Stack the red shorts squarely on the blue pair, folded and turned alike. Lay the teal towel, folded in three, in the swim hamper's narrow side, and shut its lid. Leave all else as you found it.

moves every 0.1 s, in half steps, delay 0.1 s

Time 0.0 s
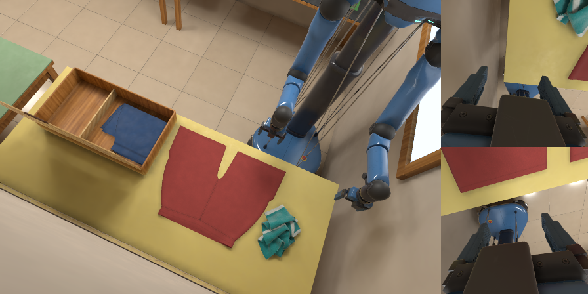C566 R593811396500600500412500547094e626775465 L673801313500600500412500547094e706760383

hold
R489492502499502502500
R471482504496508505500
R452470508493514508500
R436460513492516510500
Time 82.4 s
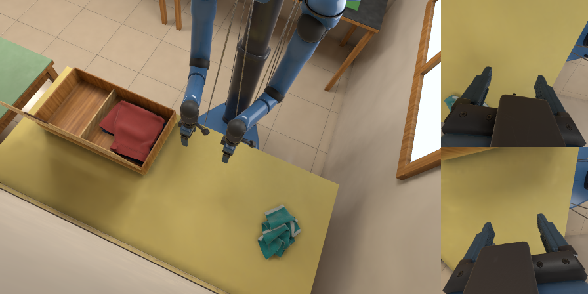C566 R497809390497600492539509592079e508772472 L545809370497600491539509592079e596773434

B502561503
B502558503
B501557503
B501555503
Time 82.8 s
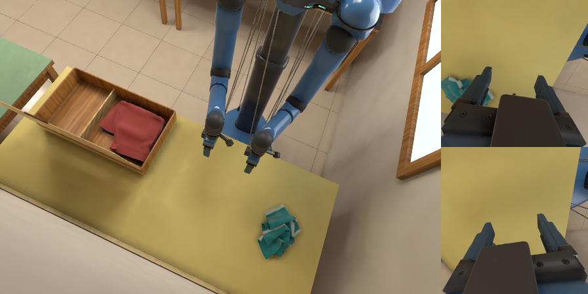C566 R523809378497600492538509592079e533772459 L570809358497600491538509592079e621773422

B501553502
B501550502
B501547502
B501544502
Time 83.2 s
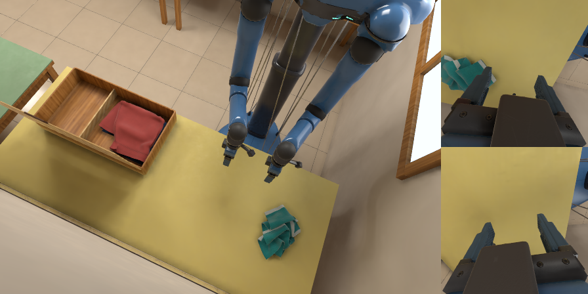C566 R545809367497600492538509592079e555772449 L593809348497600491538509592079e643773412

B501540502
B501537502
B501533502
B501529501
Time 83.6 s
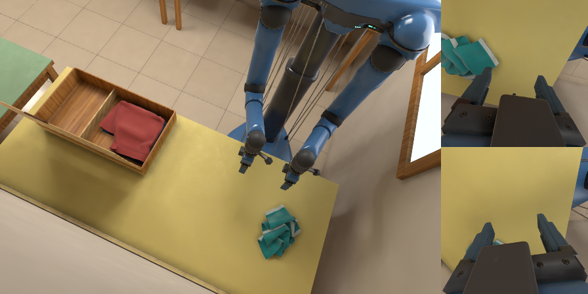C566 R563809359497600492537509592079e571772441 L610809340497600491537509592079e660773405

B501524501
B501520501
B500516501
B500511501
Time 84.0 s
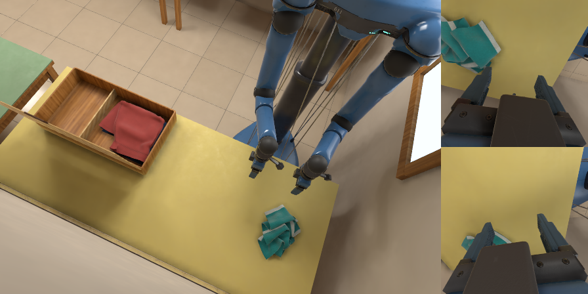C566 R573809354497600492537509593079e582772436 L621809335497600491537509593079e671773400

B500506500
hold
hold
R503500492500496500500 L504494501500496506500
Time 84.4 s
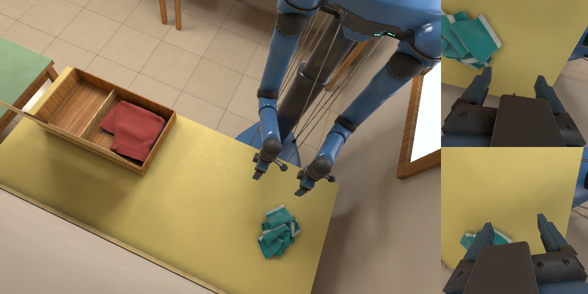C566 R576809353497600492537509593079e585772434 L624809334497600491537509593079e674773399

R509500480502490501495 L513486500502492513503
R517498470502484501500 L522480499504490518500
R521498465502482501491 L526478499503488522504
R523498461502482501500 L526476499502486524500
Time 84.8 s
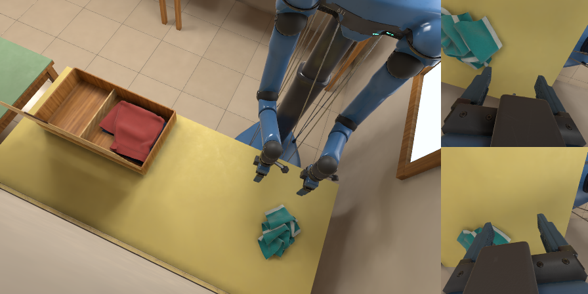C566 R578809349498600492530508595079e585771430 L626806334489599492531511594082e676774400

R521500461503480499488 L525474501504486525500
R518500462503480499500 L523472500504486525500
R517498464502480501496 L523474500504486525503
R520498463500480500500 L523474500504486525500
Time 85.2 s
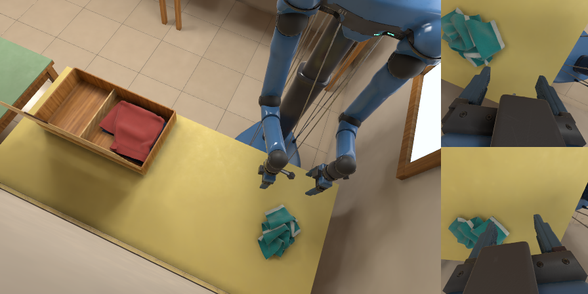C566 R582809340499600494515506599067e586768421 L632800334471595492518513597083e681775405

R521498461500480500497 L526474499504486525500
R520498463502480501500 L526474499504486525500
R520498463503480499496 L526474499504486525503
R520500463503480499500 L526472499502486524500
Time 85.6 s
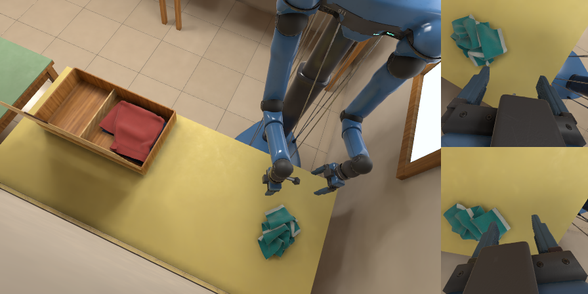C566 R587809331499600495500505600060e587764413 L637795334454588491505512599086e684775409

R518500462502482501496 L526472499502486524500
R518498462502482501500 L524472498504486525500
R520498463502480501497 L526472499504486525500
R521498461500480500500 L527472497504486525500
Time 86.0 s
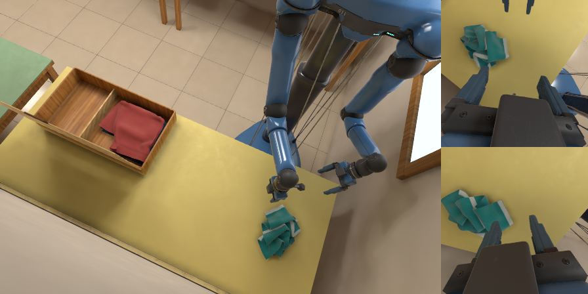C566 R591809323500600498485502599052e588759404 L643788333439578487492510599089e686775413

R520498463501480498496 L527472497504486525504
R520498463503480499500 L527472497504486525500
R517498464502482501500 L526472499502486524500
R515498471500486500500 L520478499502490518500
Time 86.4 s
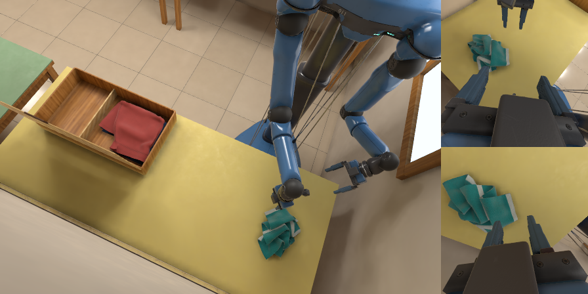C566 R595809314500600499470501595045e590751394 L649782332426565482479504598089e686775416

R511500481500490500500 L513484498502494513500
R505500491500494500500 L507492498
L502498501
hold
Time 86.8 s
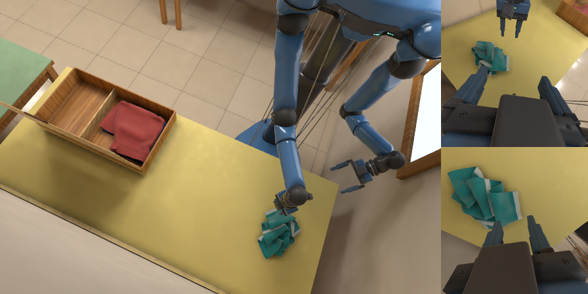C566 R598809309500600500462500592045e592746389 L653778332421557478474500597093e685775417

L499500502500498500500
hold
hold
hold
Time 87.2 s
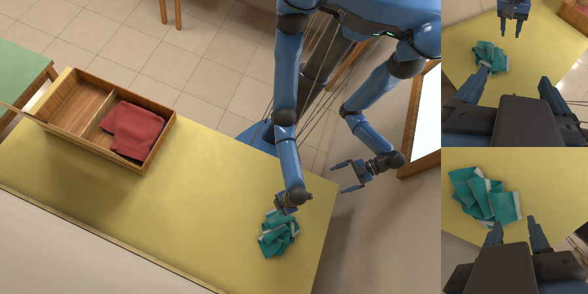C566 R598809309500600500462500592045e592746389 L653778332421557478473500596093e685775418

R500502500 L500502500
R500512500e501510498 L500512500e501512496
R500524500e501526498 L500526500e501528496
R500536500e500538500 L500536500e501538498
R500546500e500540500 L500546500e500540500
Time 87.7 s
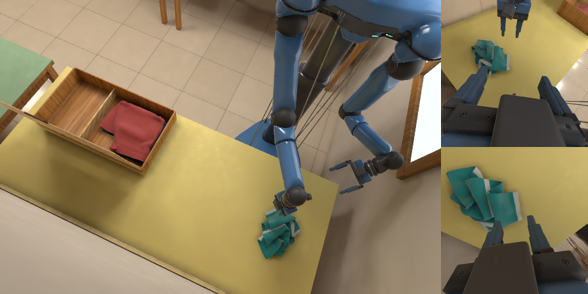C566 R598812309500600500462500592045e592749389 L653782332421557478473500596093e685778418

R500550500e501540498 L500550500e499540502
R500546500e501540498 L500546500e499540502
R500540500e500540500 L499540502e500540500
R500538500e500540500 L499538502e501540498
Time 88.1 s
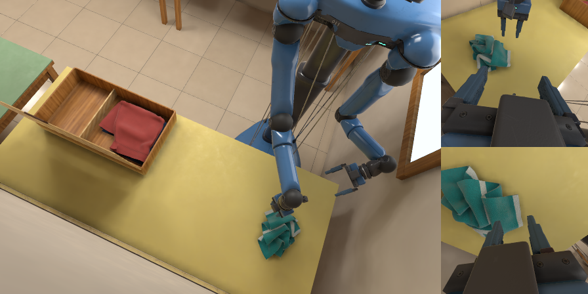C566 R598823309500600500462500592045e592758389 L653792332421557478473500596093e685787418

R500538500e500540500 L500538500e501540498
R500538500e500540500 L500538500e501540498
R500540500e500540500 L500538500e501540498
R500540500e500540500 L500538500e501540498
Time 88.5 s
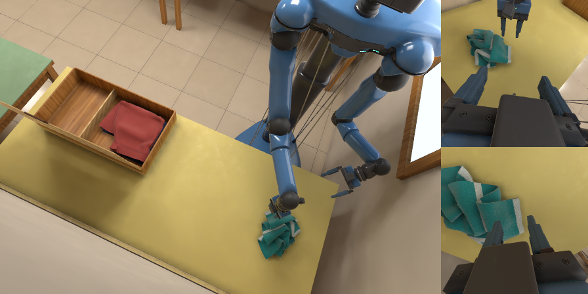C566 R598832309500600500462500592045e592767389 L653801332421557478473500596093e685796418

R500538500e500540500 L500538500e501540498
R499536502e500540500 L501538503e501540498
R499532502e500540500 L501534503e501540498
R500524500e500538500 L500524500e502538494
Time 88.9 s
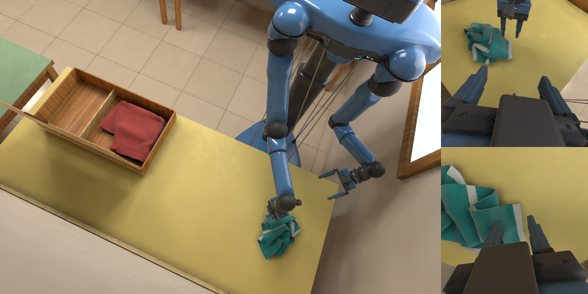C566 R598841309500600500462500592045e592776389 L653810332421557478473500596093e685805418

R500512500 L500510500e502522494
L500502500
hold
hold
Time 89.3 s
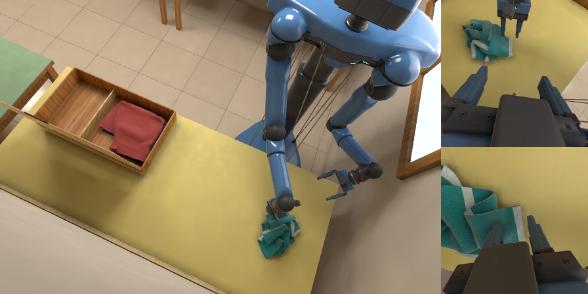C566 R597844309500600500462500592045e592781389 L653813332421557478473500596093e685810417

hold
R502504501
R502510501
R502518501
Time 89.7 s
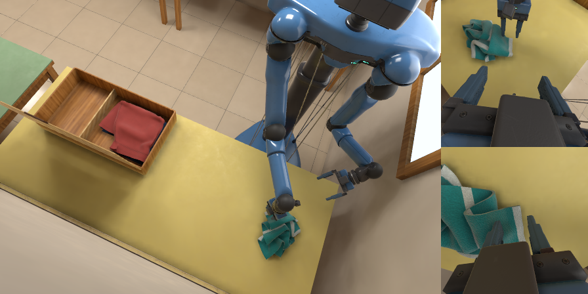C566 R598844309500600500462500592045e592781389 L653813332421557478473500596093e685810417

R503520499
R503520499
R500522500
R500522500
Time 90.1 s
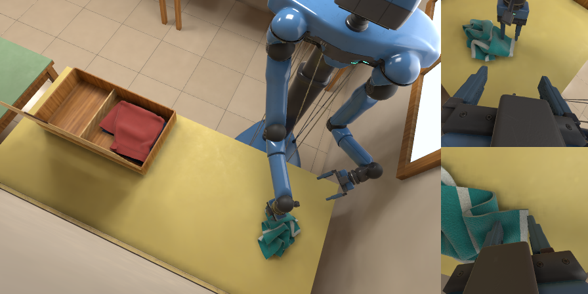C566 R598849309500600500462500592045e592780388 L653813332421557478473500596093e685810417

R500520500
R500516500
R499514502502500501500
R499514504502500501497
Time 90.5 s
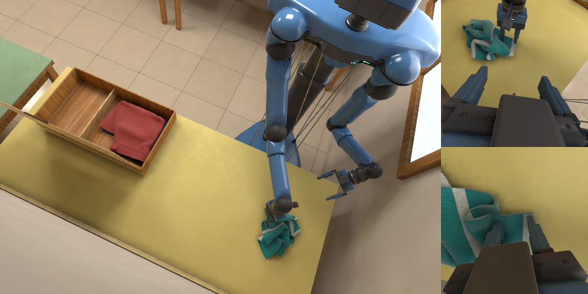C566 R598852309500600499462501592045e592779388 L653813332421557478473500596093e685810417

hold
hold
R499514504504500501508
hold
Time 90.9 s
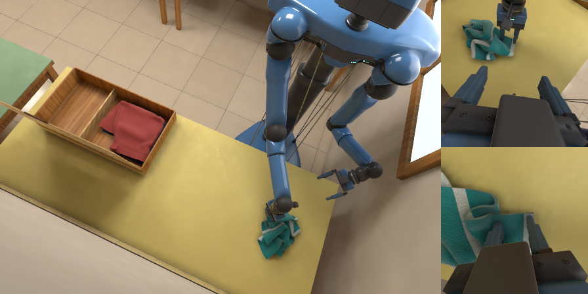C566 R598852309501600498462502592043e592779388 L653813332421557478473500596093e685810418

hold
hold
hold
R499502504
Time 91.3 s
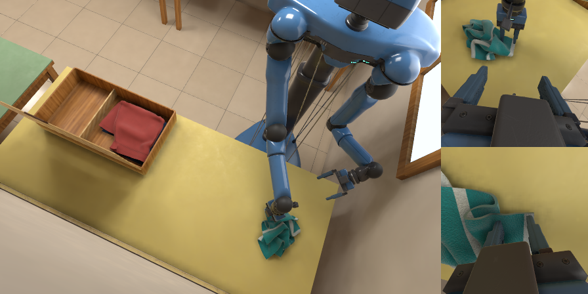C566 R598852309500600499462502592043e592779387 L653813332421557478473500596093e685810417

R497492508
R494494517
R489498526
R492504521
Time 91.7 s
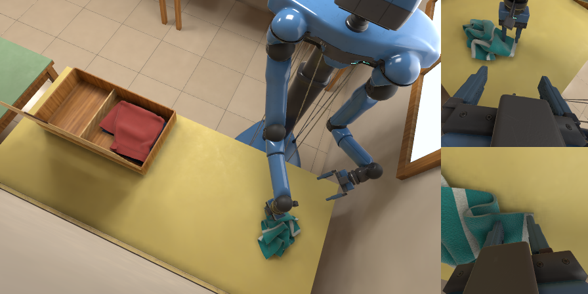C566 R597851311500600500462500592043e592781389 L653813332421557478473500596093e685810417

R497510508
R499514502
R499516502
R499514502
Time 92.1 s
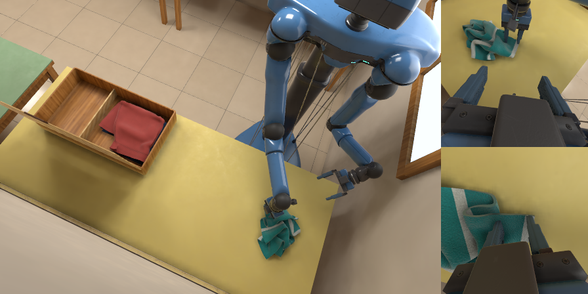C566 R597852312500600499462501592043e591783392 L653813332421557478473500596093e685810417

hold
hold
R499492502
R499470502
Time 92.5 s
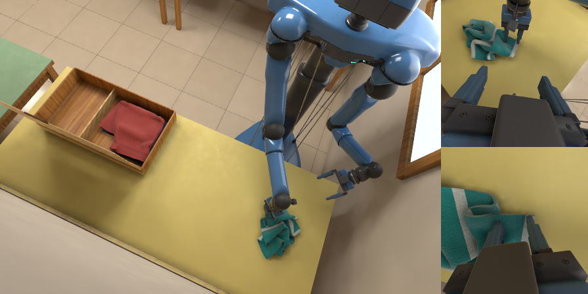C566 R597852312500600499462501592043e591783392 L653813332421557478473500596093e685810418

R499456502
R499452504
R495470515
R490490526
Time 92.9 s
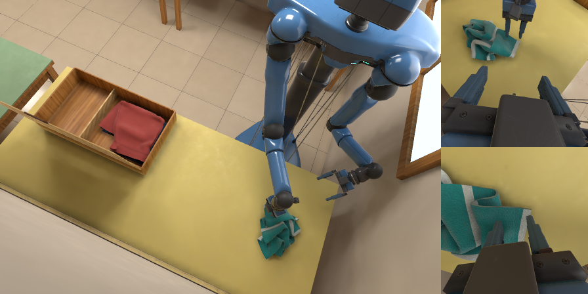C566 R596843313500600500462500592043e591785393 L653813332421557478473500596093e685810417

R492500521
hold
hold
hold
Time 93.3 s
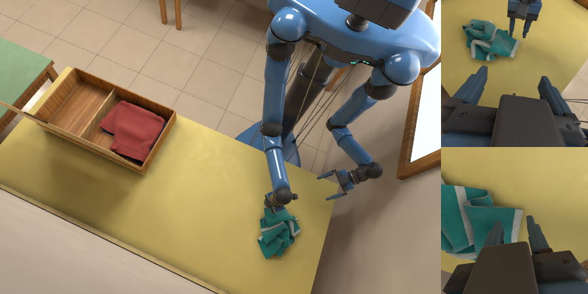C566 R595843317500600500462500592043e590788396 L653813332421557478473500596093e685810417

R504508501500512500500
R505514504500522500500
R504518506500526500500
R504518506500526500500
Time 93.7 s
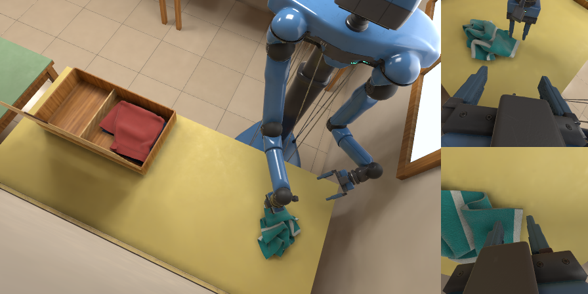C566 R596845317500600500472500596043e591788396 L653813332421557478473500596093e685810417

R506518506500524500500
R504518506500522500500
R502520505500514500500
R501522503
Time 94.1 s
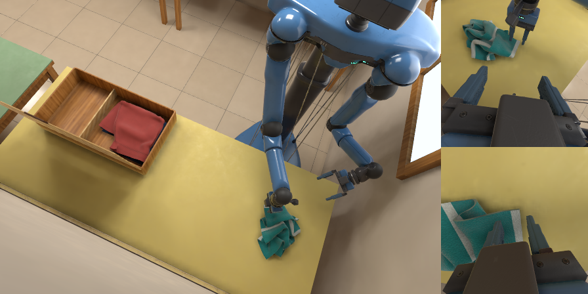C566 R597849318500600501490499599043e591789397 L653813332421557478473500596093e685810417

R500522500
R500518500
R500510500
hold
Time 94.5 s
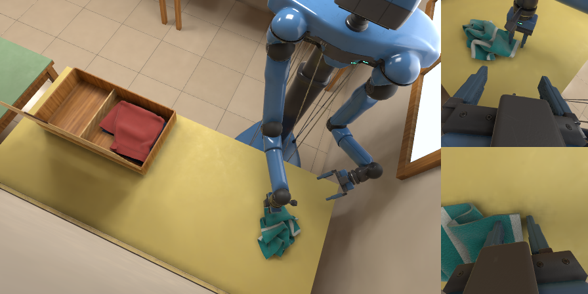C566 R597853318500600500490500600043e591789397 L653813332421557478473500596093e685810417

hold
hold
R499506502500500500494
hold
R499504502
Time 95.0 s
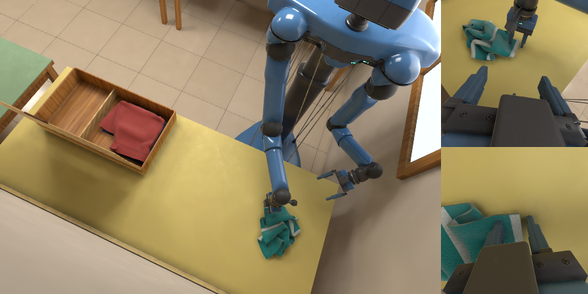C566 R597853318500600500490500600043e591789398 L653813332421557478473500596093e685810417

hold
hold
hold
R499504502502500501492
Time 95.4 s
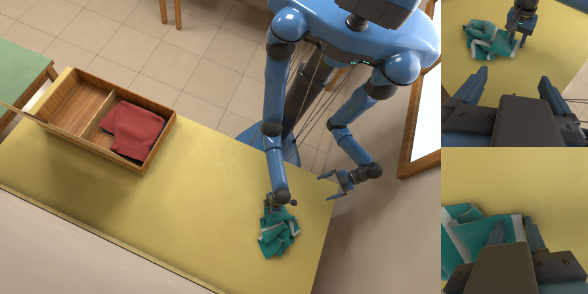C566 R597853318500600499490501600037e591789398 L653813332421557478473500596093e685810417

hold
hold
hold
R499504504503500499490
R499504504503500499490
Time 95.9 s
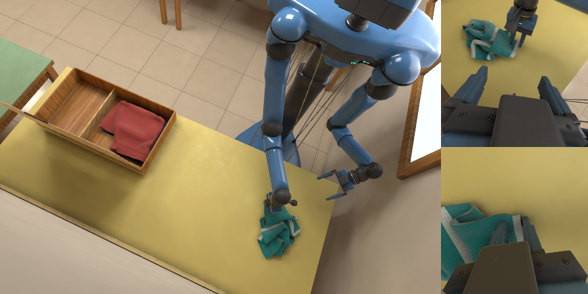C566 R597853318500600499490501600029e591789398 L653813332421557478473500596093e685810417

hold
hold
R499506502502500501493
hold
hold
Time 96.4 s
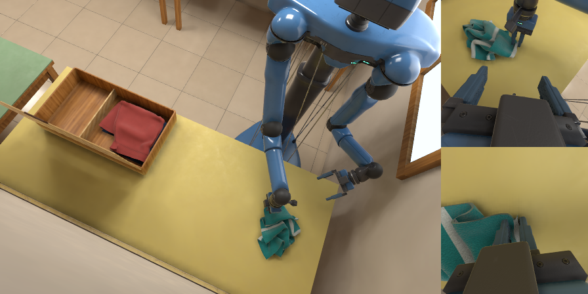C566 R597853318500600500491500600019e591789397 L653813332421557478473500596093e685810417

R499504504500500500504
hold
hold
hold
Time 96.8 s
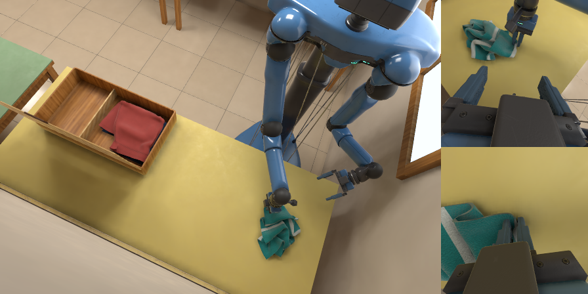C566 R597853318500600499491501600014e591789398 L653813332421557478473500596093e685810417

R499504502502500501493
R499506502502500501493
R499506502502500501493
hold
hold
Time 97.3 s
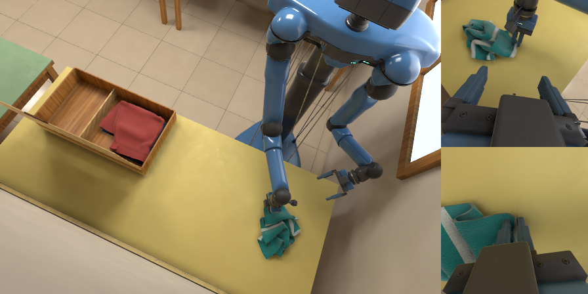C566 R597853318500600500491500600014e591789398 L653813332421557478473500596093e685810417

hold
hold
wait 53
R497486501503498499500
R497466497503496499500
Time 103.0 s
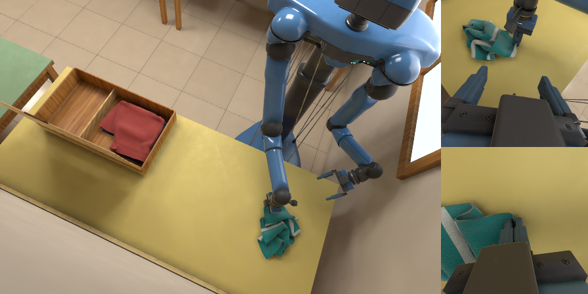C566 R597853318500600500491500600007e591789397 L653813332421557478473500596093e685810417

R496444492500492500500
R496430492500490500500
R496426492499490502500
R497428490499490504500
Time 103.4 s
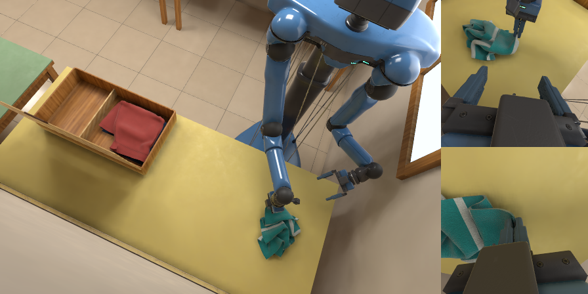C566 R596840316500600500484500599007e591788396 L653813332421557478473500596093e685810417

R495432492497486509500
R493436491494482517500
R493438491491480518500
R491438490491478518500
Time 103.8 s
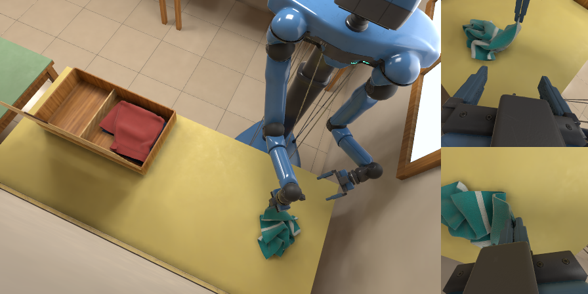C566 R595825314491599495473502596006e592786394 L653813332421557478473500596093e685810417

R491440490491478520500
R491440490491480520500
R492442493491480520500
R493440491491480520500
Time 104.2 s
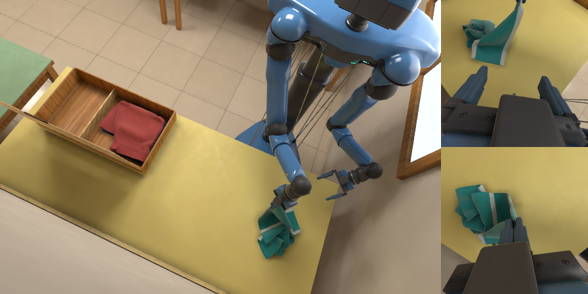C566 R593811312478597486457504590006e595785394 L653813332421557478473500596093e685810417

R493440491491480518500
R494438494491480518500
R495438496491480520500
R495436496491480520500
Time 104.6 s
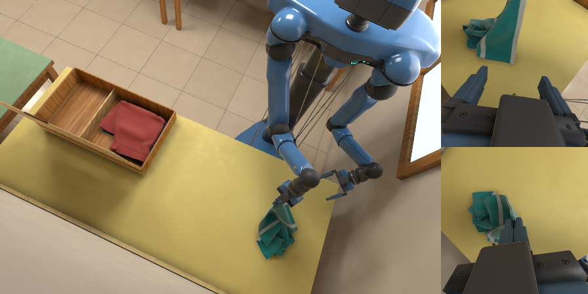C566 R591798310467591475443502582006e598784393 L653813332421557478473500596093e685810417

R496434494489480519500
R496430494486482516500
R492430497484482515500
R490428498482482515500
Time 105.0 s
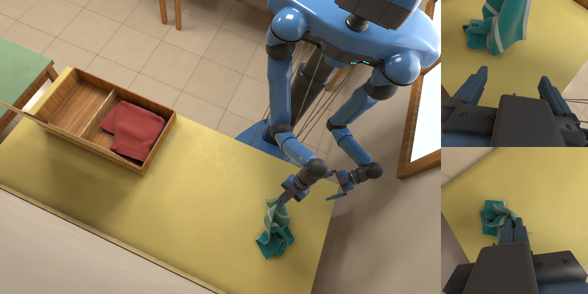C566 R590782309460583461431501572006e600784393 L653813332421557478473500596093e685810417

R490428498480482514500
R490426498480484514500
R489426500482484515500
R489422502482482515500
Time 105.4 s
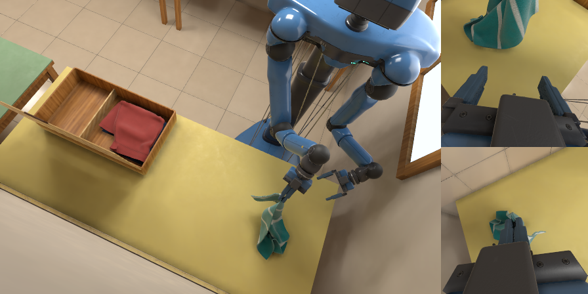C566 R588766309458571444422503562006e601784394 L653813332421557478473500596093e685810417

R486422503480482514500
R486422503480482514500
R486422503482482515500
R486422503483484513500
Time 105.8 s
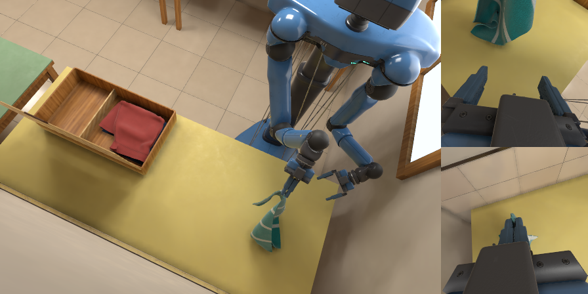C566 R585749310460558429413502550006e600783393 L653813332421557478473500596093e685810417

R488438504486488510500
R492458504489490507500
R497478501494494504500
hold
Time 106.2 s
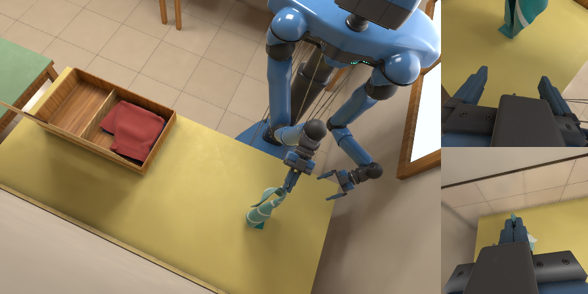C566 R583737311463548420409500542006e598781390 L653813332421557478473500596093e685810417

R500500500
hold
hold
R499494502e499496502 L500494500e501494498
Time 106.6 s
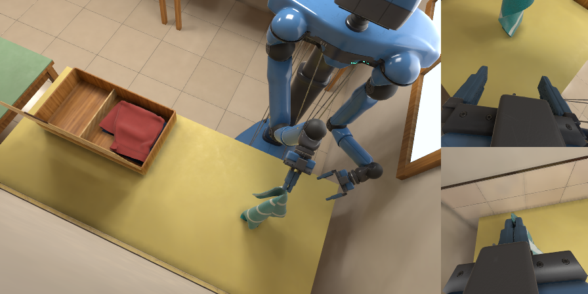C566 R583737310463547420409500541006e598781390 L653813332421557478473500596093e685810417

R499482502e499484502 L500484500e501482498
R500470500e499472502 L499470502e500470500
R500460500e500462500 L499460502e501462498
R499450502e502454494 L499450502e502460494
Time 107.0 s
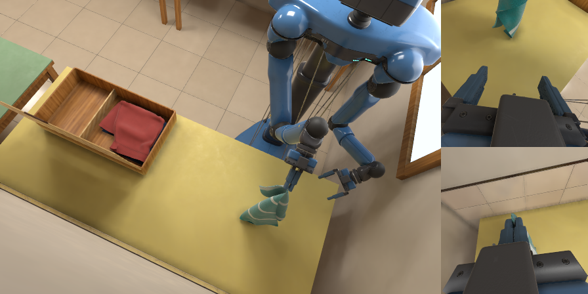C566 R583732310463547420409500542006e598778390 L653808332421557478473500596093e685806417

R499450502e502454494 L500450500e502460494
R500458500e501460498 L500458500e501460498
R500460500e502462501 L500460500e500460500
R500460500e502462501 L500460500e500460500
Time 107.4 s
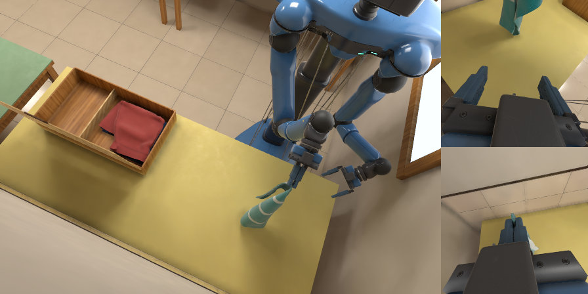C566 R583721310463547420409500542006e598768389 L653798332421557478473500596093e685798417

R502460501e502462501 L500460500e501460498
R501460503e502462501 L501462503e500460500
R499460502e499462502 L501462503e500460500
R500460500e499462502 L500460500e500460500
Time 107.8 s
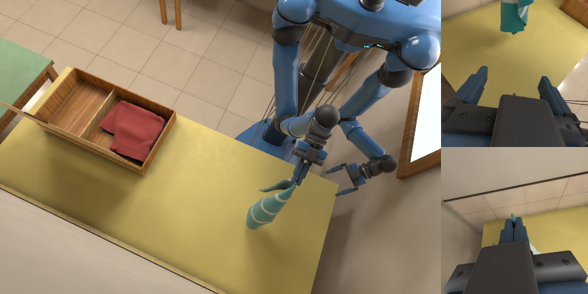C566 R583712311463547420409500542006e599759389 L653789332421557478473500596093e685789417

R500458500e500460500 L500458500e501460498
R500460500e502462501 L500460500e501460498
R500462500e501464503 L500464500e500460500
R499470502e499468508 L499470502e499460504
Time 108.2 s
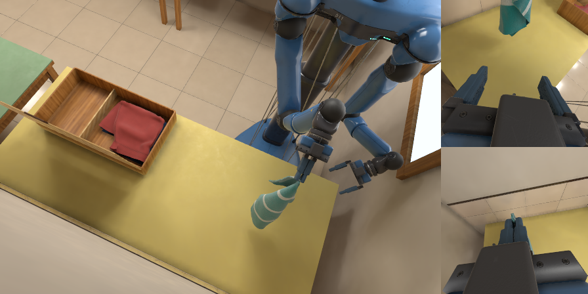C566 R583704310463547420409500542006e599750389 L653780332421557478473500596093e685780417

R499482502e498480510 L499482502e499470504
hold
R500498500
hold
